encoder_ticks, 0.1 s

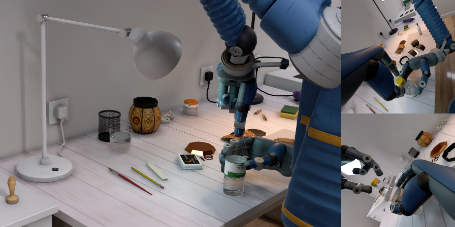R joints 75 31 20 110 -77 85 54, 438 -72 857, 9 100 0, 100 -9 0, 65, tips 27 29 198, 37 120 200, 7 120 200, -22 120 194. L joints 127 9 44 132 32 31 -73, 442 -58 973, 0 0 -100, -61 79 0, 26, tips 27 -39 197, 28 -111 199, 11 -70 119, -18 -64 107. Torso joints 329. Camera -443 1267 1528, 62 -71 -32, -74 -67 6
2899,2399,2278,3304,1172,3011,2667,65,27,29,198,37,120,200,7,120,200,-22,120,194,3491,2155,2543,3548,2415,2397,1217,26,27,-39,197,28,-111,199,11,-70,119,-18,-64,107,329

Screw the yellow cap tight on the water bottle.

2900,2399,2278,3304,1172,3011,2667,65,27,29,198,37,120,200,7,120,199,-22,121,194,3498,2155,2544,3548,2420,2392,1217,30,26,-34,198,27,-115,199,11,-70,120,-18,-64,107,329
